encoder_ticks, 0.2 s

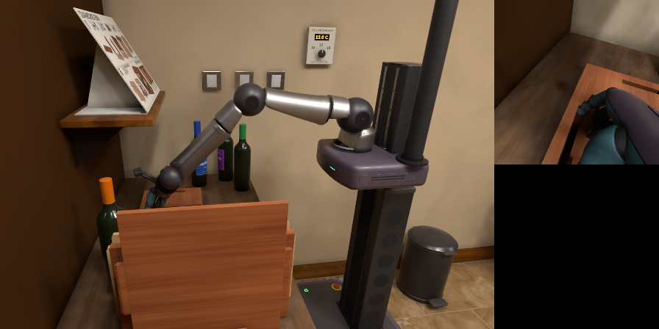R joints 1 81 -2 54 113 -38 -29, 763 -131 37, 46 0 -89, 0 -100 0, 58, tips 17 -3 124, 16 97 126, 6 44 74, -10 40 66, -21 39 60. Torso joints 734. Base. Camera 584 945 631, -17 -92 -37, -99 17 2
2056,2971,2022,2664,3339,1615,1718,58,17,-3,124,16,97,126,6,44,74,-10,40,66,-21,39,60,734,0,0,2048

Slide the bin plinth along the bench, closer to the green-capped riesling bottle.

2032,2939,1991,2753,3308,1646,1796,58,15,-3,124,16,96,126,6,44,74,-10,40,66,-21,39,60,734,0,0,2048
